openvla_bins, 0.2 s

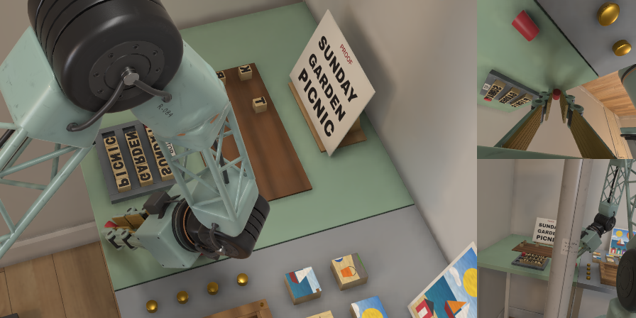R -213 125 1425, -61 10 78, -53 69 -50, 20. Camera 1274, 1 -58 -81

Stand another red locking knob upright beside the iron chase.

130 123 124 120 124 130 14
